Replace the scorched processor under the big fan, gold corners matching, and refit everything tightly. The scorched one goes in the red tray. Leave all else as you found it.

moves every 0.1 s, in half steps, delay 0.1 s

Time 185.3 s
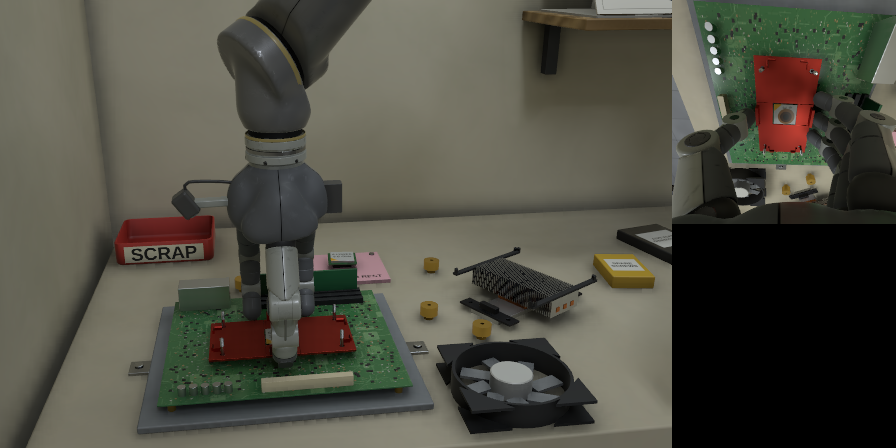C520 R484587417500600501487499599077t500449676i530545678m500550678r470545678e547457370

Rt500498500i500495500r500495500
Rt500501499i500501500m500496500r500500499
Rt500505499i500498500m500495500r500498500
Rt500510499i500497500m500493500r500497500
Rr500497500
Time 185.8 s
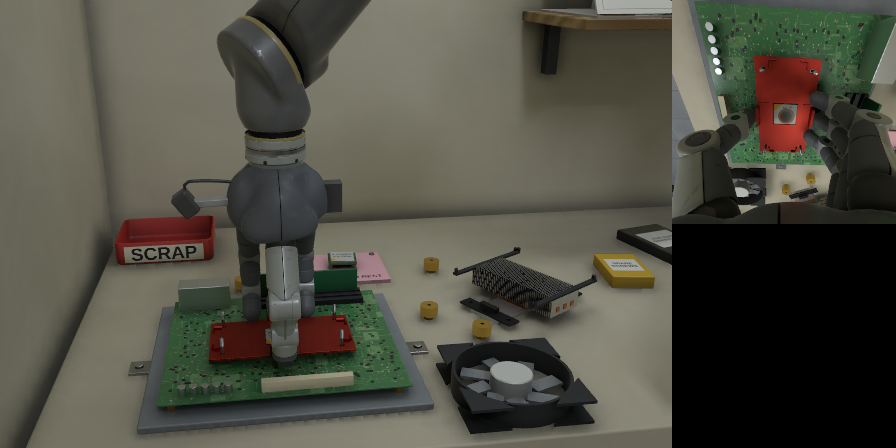C520 R484587417500600501487499599077t500450676i530542678m500551678r470542678e547457370

Rt500509499i500495499m500493499r500495499
Rt500509499i500494499
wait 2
R500492500
R500484500
R500480500
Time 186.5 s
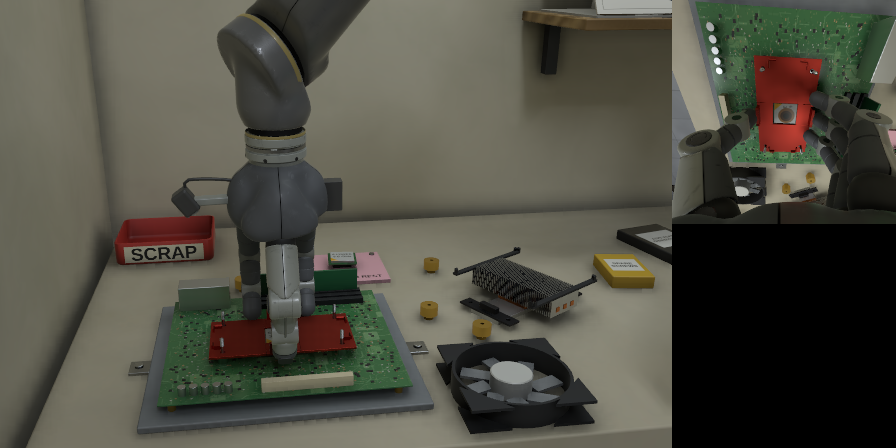C520 R484586417500600501487499599076t500451676i530541678m500550678r470541678e547457370

R500480500
R500480500
R500480500
R500478500
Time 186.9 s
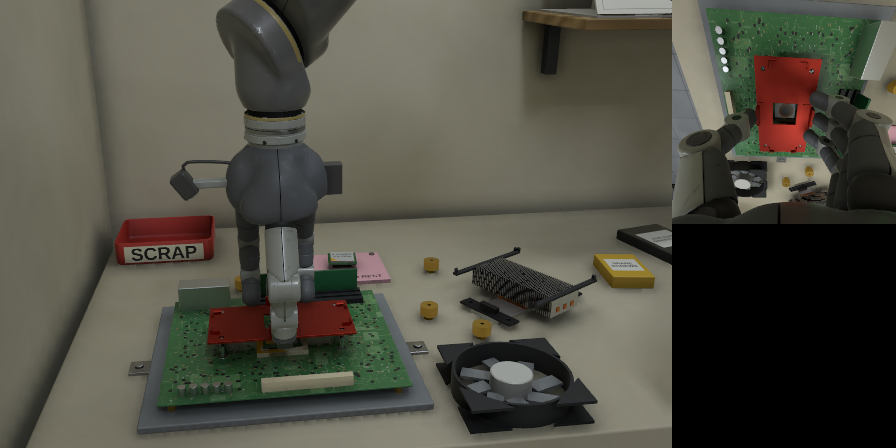C520 R484582417500600501487499599076t500451676i530541678m500550678r470541678e549455370

R500478500
R501474502
R507472510
R525478536
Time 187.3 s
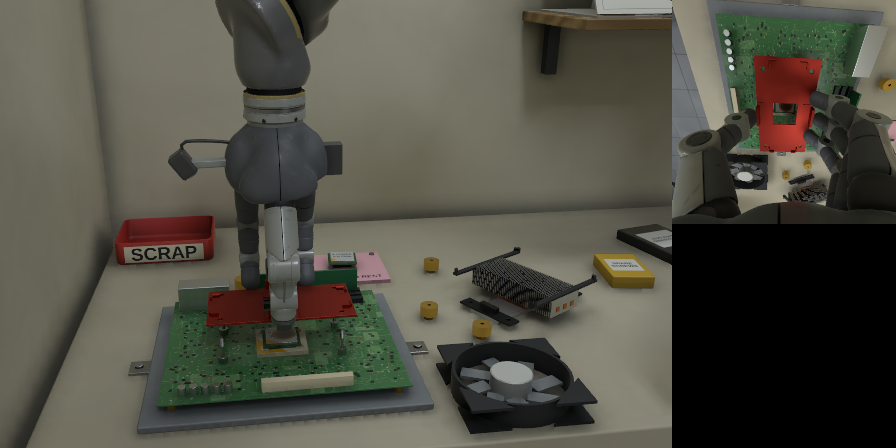C520 R484576417499600501486499599076t500451676i530541678m500550678r470541678e551452369

R543490565
R556498583
R562500588
R562500588e508490543
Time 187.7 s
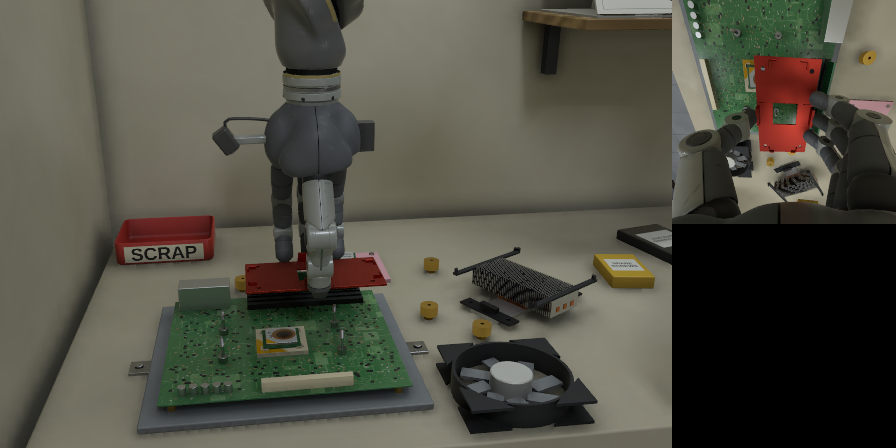C520 R494574432499600501487499599076t500451676i530541678m500550678r470541678e554448376

R562498591e507494541
R564498590
R564498590
R564500590
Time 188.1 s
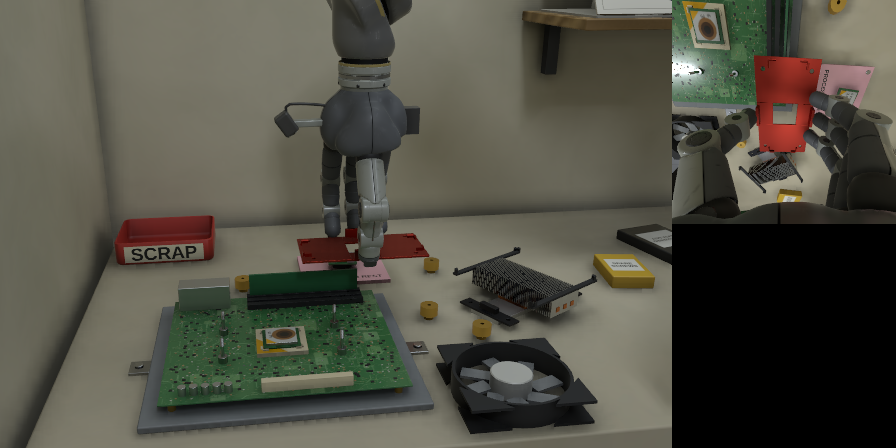C520 R508574452499600501487499599076t500451676i530541678m500550678r470541678e557446386

R564500590
R564500590
R564500590
R562500591
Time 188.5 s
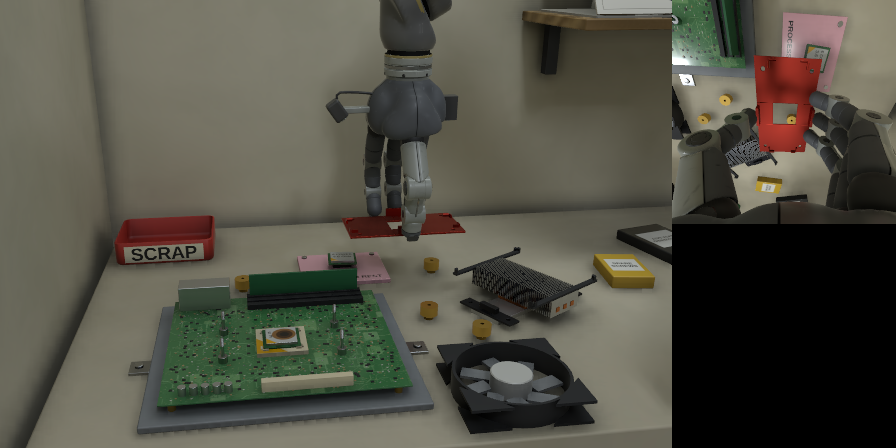C520 R523574472500600501486499599076t500451676i530541678m500550678r470541678e559446399

R561500589
R560502585
R557506580e504520551
R542520559
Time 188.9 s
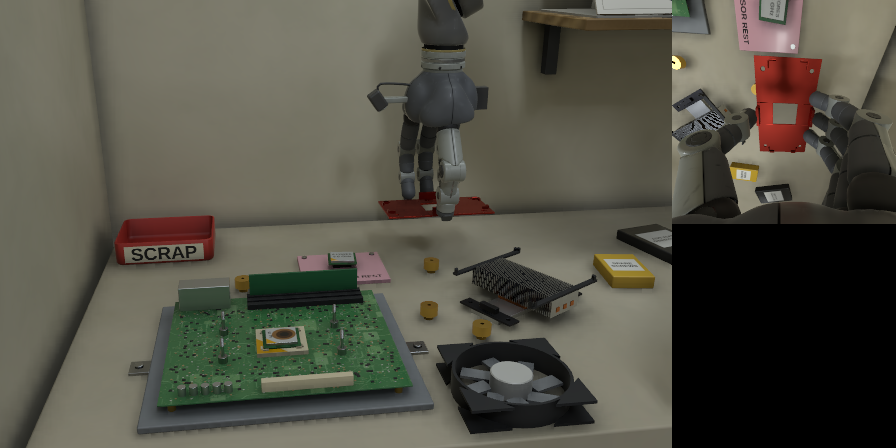C520 R537575492500600500487499599076t500451676i530541678m500550678r470541678e562449413

R524534534
R512548516
R503556505
R500552500
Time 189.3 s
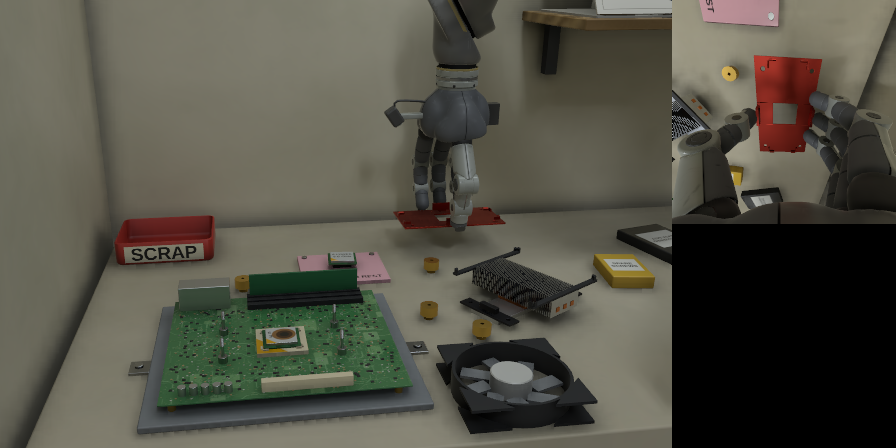C520 R542584499500600500487500599076t500451676i530541678m500550678r470541678e561454421

R500540500
R502520499
hold
R500498500
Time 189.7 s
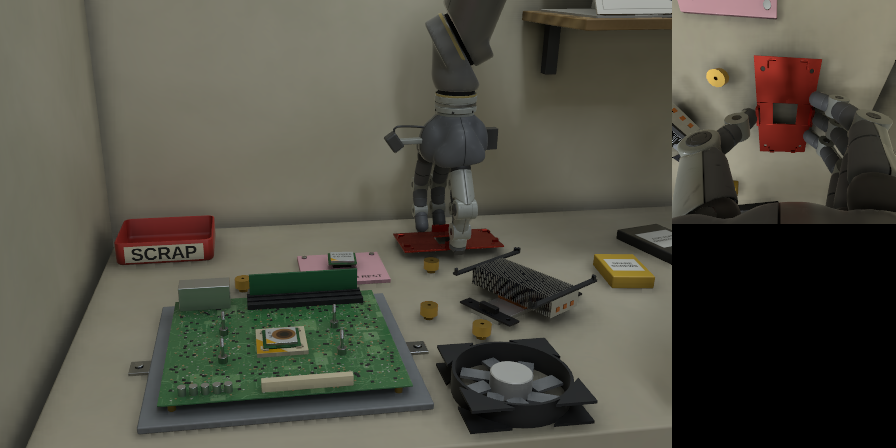C520 R542591499500600501487499599075t500451676i530541678m500550678r470541678e559459424

hold
hold
R500510500502500499500
R500518500504500499500
R500514500
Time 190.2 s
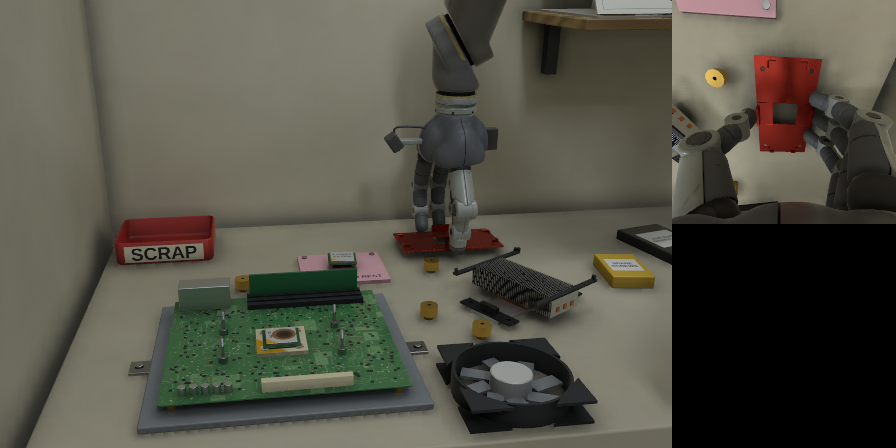C520 R542592499500600502487498599075t500451676i530541678m500550678r470541678e558459424

hold
hold
hold
hold
Rt500507500i500496500m500495500r500496500
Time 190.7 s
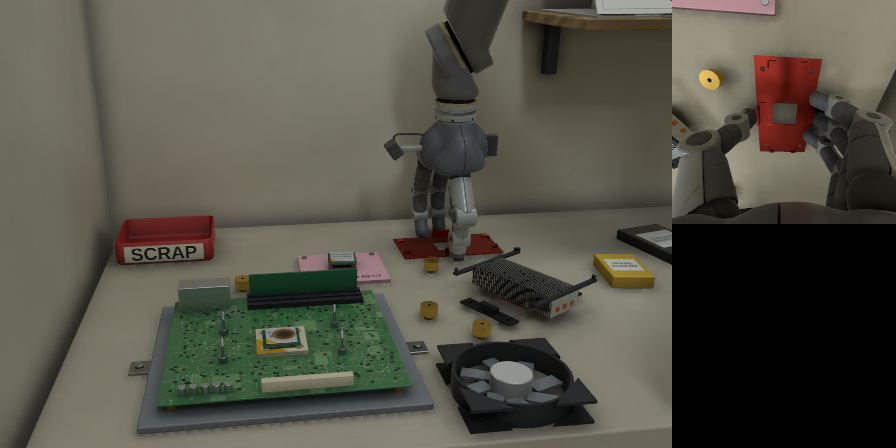C520 R542593499500600503487497599076t500451676i530541678m500550678r470541678e558460424

Rt500502500i500499500m500498500r500499500
Rt500499500i500501500m500501500r500501500
Rt500498500i500502500m500502500r500502500
Rt500496500i500504500m500503500r500504500
Rt500495500i500505500m500504500r500505500
Rt500489500i500513500m500509500r500513500
Rt500489500m500506500
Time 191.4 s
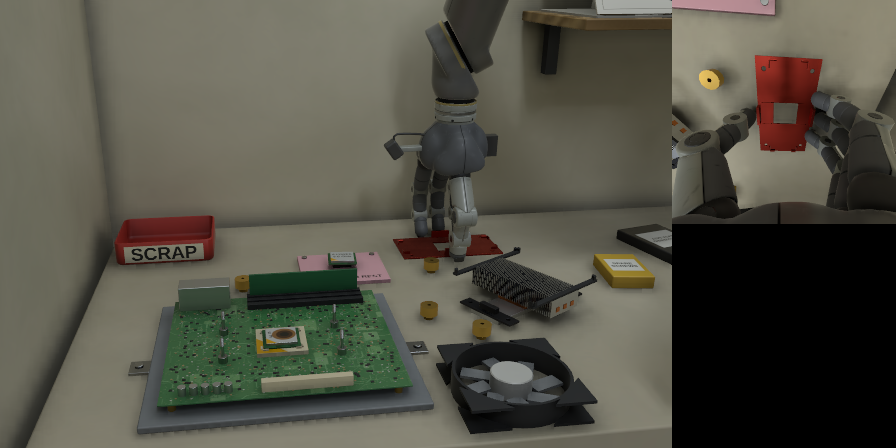C520 R542593499500600503487497599082t500448676i530545678m500553678r470545678e558460424

Rt500490500m500501500
Rt500495500
Rt500501500m500497500
R500500500t500503500
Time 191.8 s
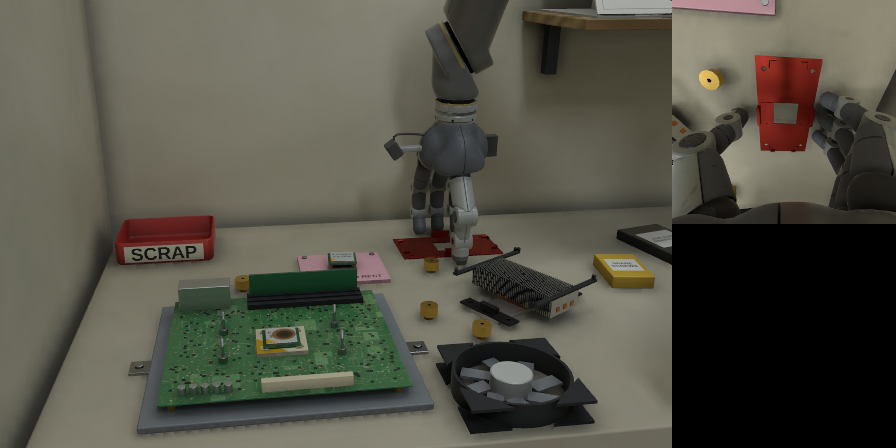C520 R542593499500600503487497599097t500438676i530555678m500557678r470555678e558460424

Rt500504500
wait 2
R500488500t500502500
R500474500
R500466500t500501500
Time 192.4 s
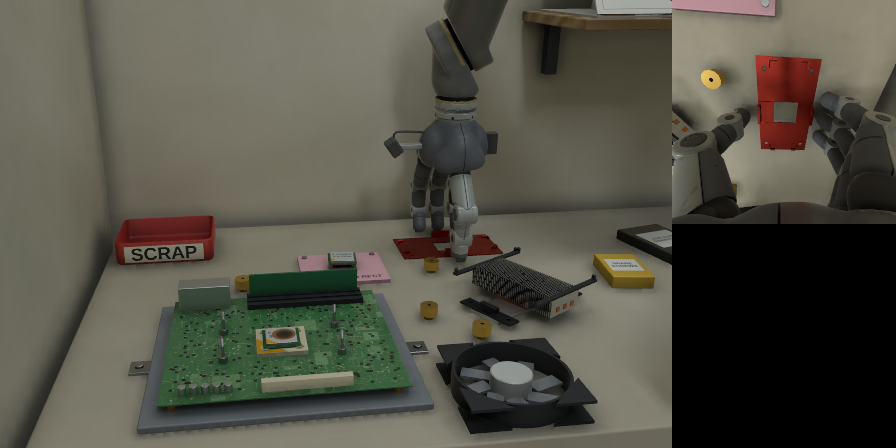C520 R542592499500600503487497599092t500442676i530556678m500556678r470556678e558459424

R500470500
R500482500
hold
hold
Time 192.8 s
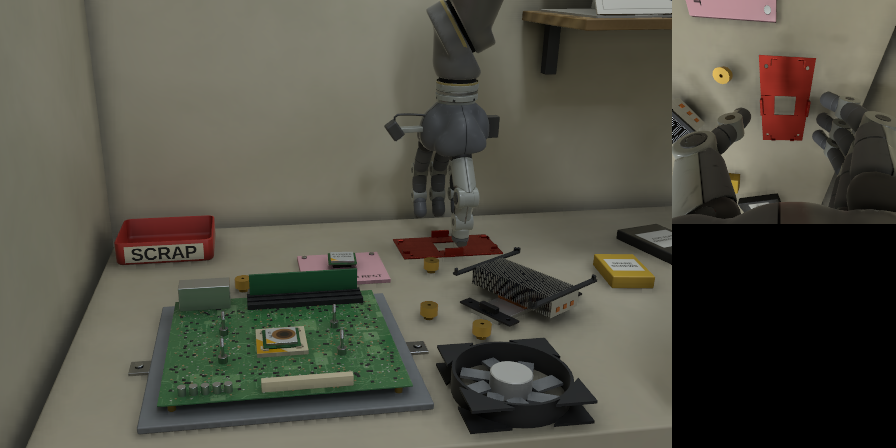C520 R542586499500600503487497599091t500442676i530556678m500556678r470556678e560456422

hold
Rt500498500i500504500m500502500r500504501
Rt500489503i500516500m500510502r500516500
Rt500477503i500542495m500522502r500545494
Rt500473501i500556485m500529500r500557484
Rt500477499i500547483m500524498r500546483
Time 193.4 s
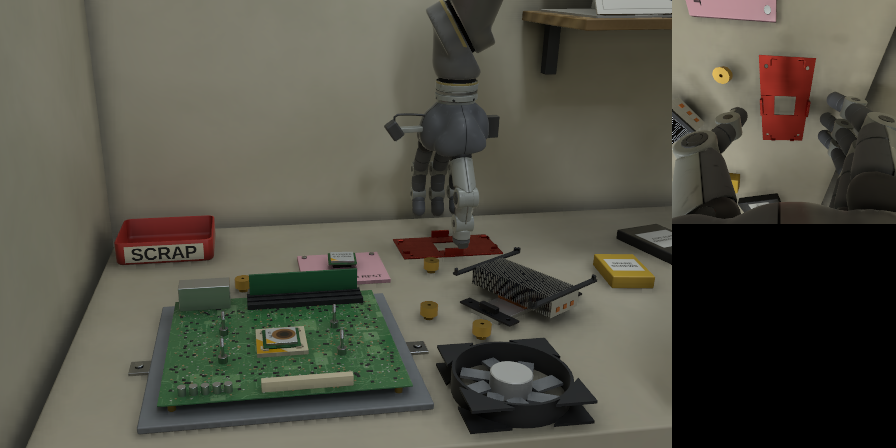C520 R542586499500600503487497599110t500433678i530572679m500566680r470573679e559456422

Rt500486498i500527486r500528484
Rt500491498i500512492r500514490
Rt500495498i500508493
hold
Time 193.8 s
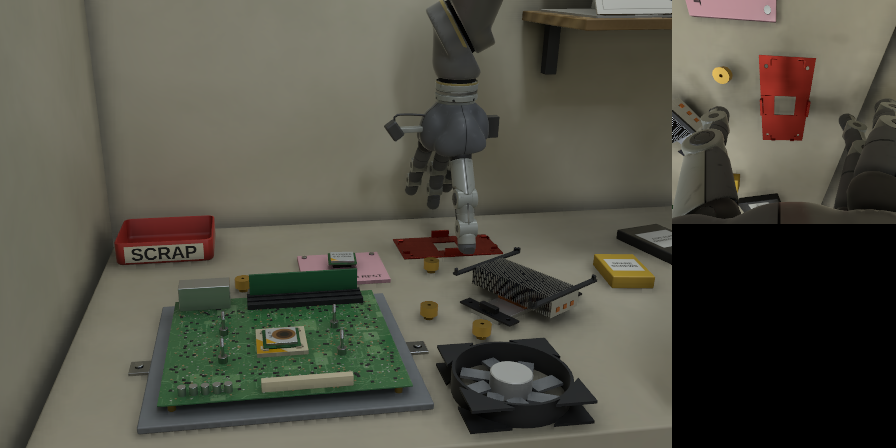C520 R542586499500600503487497599152t500410677i530620661m500590678r470622659e559456422

R500488500t500507499m500492500
R500468500t500511500m500488500
R497452495500496500500t500511500m500489500
R491446487498486501500t500509499m500490499
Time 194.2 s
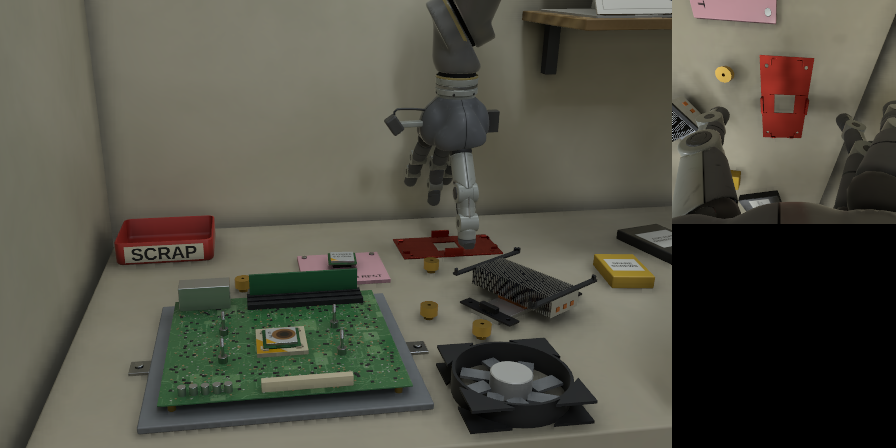C520 R542583499500600503486497599145t500414677i530624657m500582679r470624657e560454421

R478456469500466500500t500508499m500489499
R462478443499438498500t500507499m500489499
R450494425499420498500t500506500m500488500
R444498422499414498500t500507500m500487501e512478472
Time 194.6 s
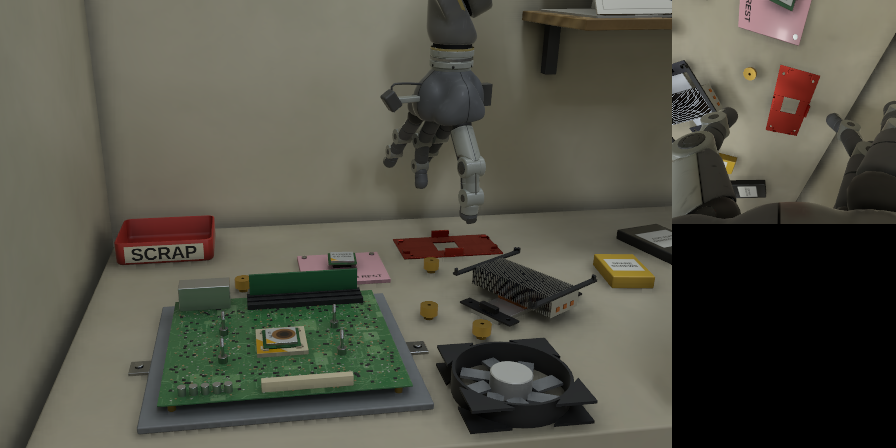C520 R537574492499600502459497591121t500424676i530625656m500569678r470624657e565447415

R443500420499414498500t500507500m500487501e509482474
R442500418497412500500t500508500m500488500e509484479
R444500422497412500500t500509500m500489500
R444500422500414500500t500509500m500489495
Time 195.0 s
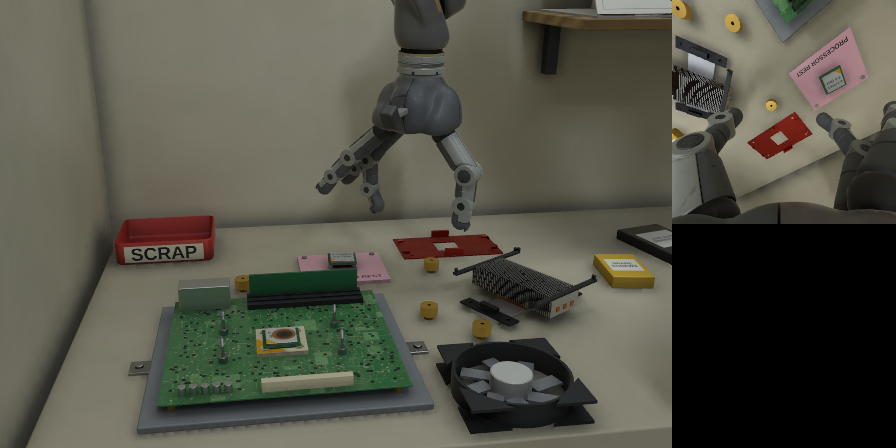C520 R524574474498600501411498545100t500431676i530625656m500554678r470624657e568443409

R443500420500414500500t500510499m500488489
R444500417499412498500t500510500m500488484
R443500420499412498500t500510500m500489486
R444500422500414500500t500510500m500496493
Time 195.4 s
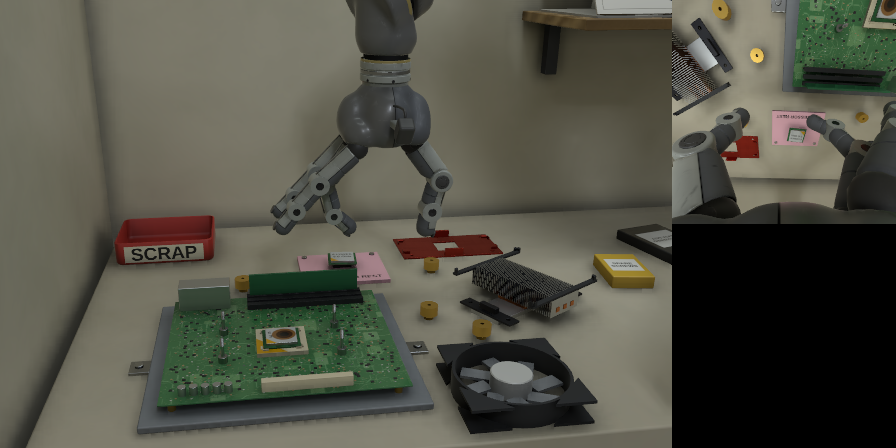C520 R511574456499600500403499478074t500442676i530625656m500539668r470624657e568441406

R443500420498414501500t500511494m500496497
R443500420500412500500t500512489m500497499
R443500420500412500500t500512485e482510488
R443500420500414500500t500512486e479512488
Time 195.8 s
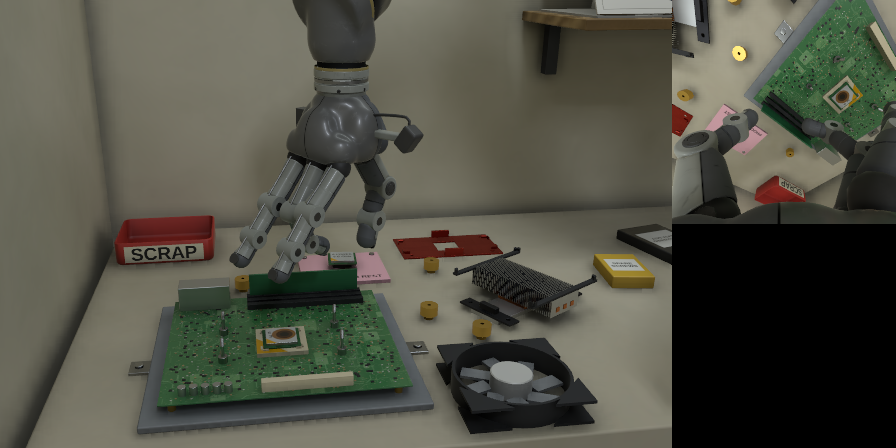C520 R498574438499600500439500421054t500455672i530625656m500532661r470624657e567441404

R447502425500418500500t500506497i500499501m500497499e480514492
R453508433500426500500t500496503i500500501m500499500e478516496
R464520449498444501500t500498500e477520499
R479536471498470501500t500501496m500501500e475522503
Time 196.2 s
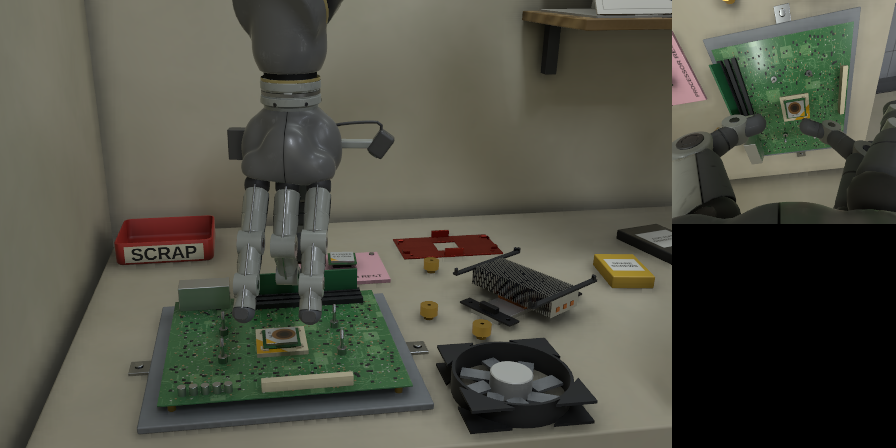C520 R487575421500600500498500400042t500464662i530624657m500530660r470624657e562445402

R494546487500488500500t500504495
R498544497t500504497
R500532500t500500501m500498499
R501514502t500501500i500495504m500494498r500497502
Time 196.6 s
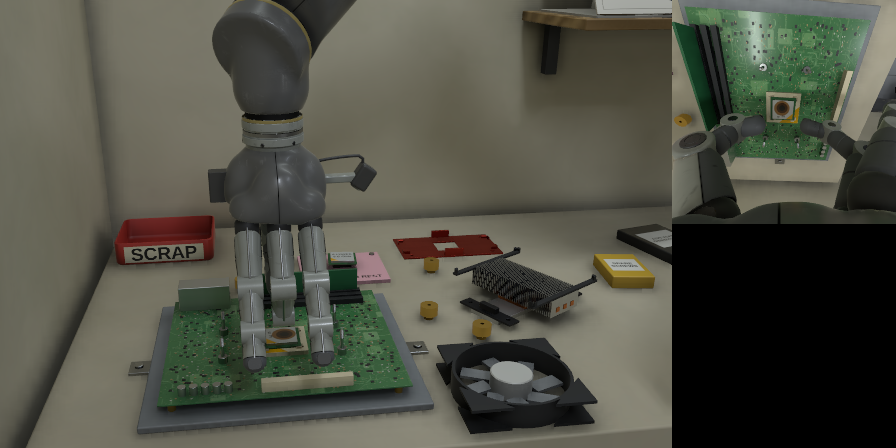C520 R484584417500600500514500401042t500465658i530625657m500530660r470624657e556450403

Rt500502500i500500499m500500501r500500499
Ri500501499m500502501r500502498
R500498500r500505496
hold
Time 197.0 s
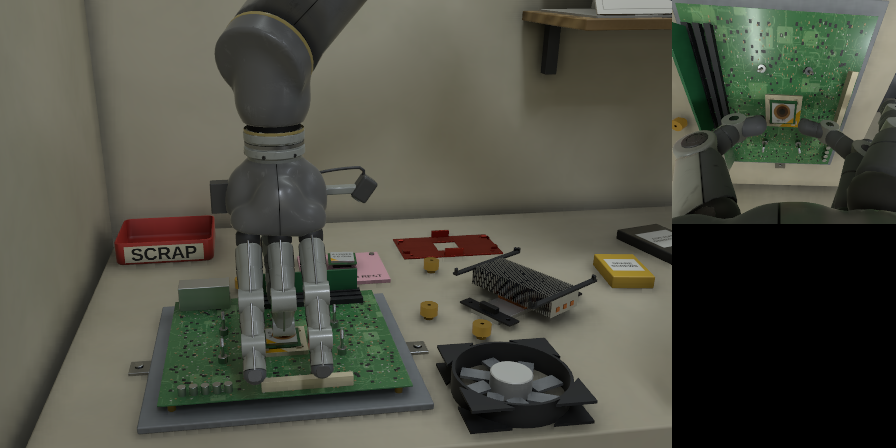C520 R484586417500600500513500401039t500466658i530623658m500529660r470620661e556450403

hold
hold
R500512500
R500522500
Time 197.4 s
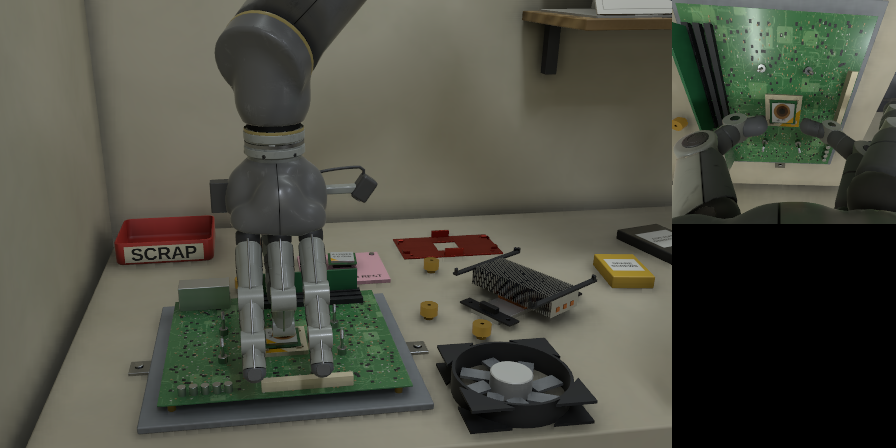C520 R484586417500600500513500401040t500467658i530625657m500530660r470625657e556450403

R500524500
R500520500
R501516502
R500510500
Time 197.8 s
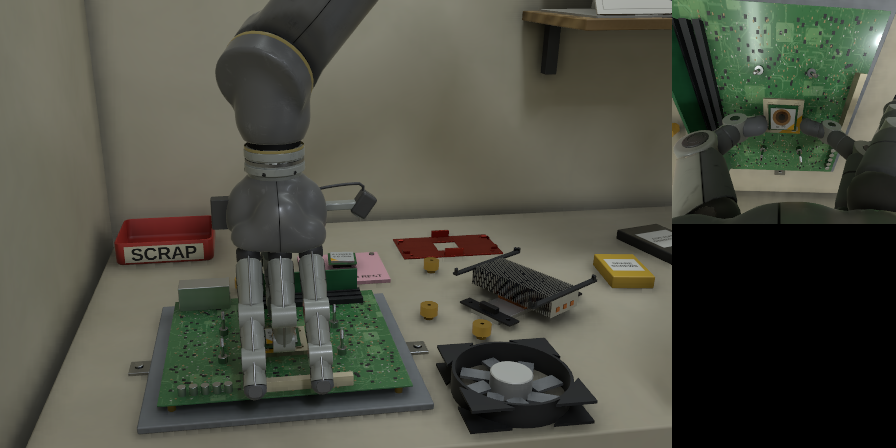C520 R484591417500600500513500401040t500467658i530625657m500530660r470625657e554453404

R500506500
hold
hold
Rt500505500m500496500
Rt500506500m500495500
